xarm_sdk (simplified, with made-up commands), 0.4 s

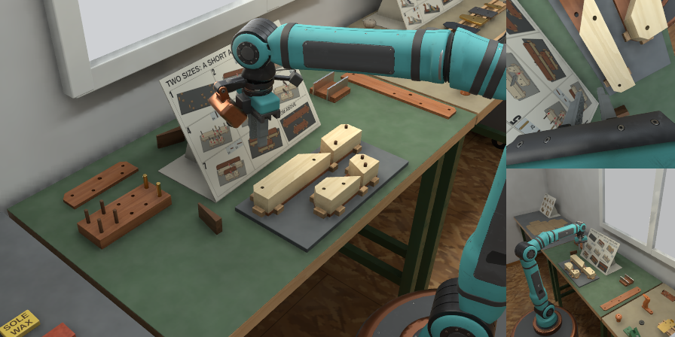R 560 -111 993, -1 -1 -100, -65 76 0, 26. Base. Camera 340 978 1730, 17 -79 -60, -98 -20 -1
arm.set_servo_cartesian([559.7, -111.2, 993.0, -179.9, -0.7, -139.8])
arm.set_gripper_position(198)
base.move(0.0, 0.0, 0.0)

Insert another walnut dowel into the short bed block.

arm.set_servo_cartesian([644.4, -44.5, 991.9, -180.0, -0.2, -139.8])
base.move(-0.1, 0.0, 0.0)
